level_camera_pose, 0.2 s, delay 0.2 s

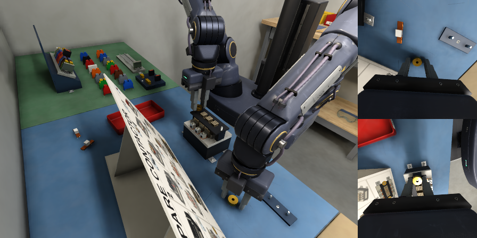R 80 360 543, 0 100 -1, 88 0 47, 25. L 157 457 282, 0 100 0, 78 0 -62, 37. Camera 479, 3 61 79, 100 -5 0
R520590386500600499588500547025 L539614320500600500578500438037

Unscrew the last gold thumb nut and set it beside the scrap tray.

R520590386500600500517500599014
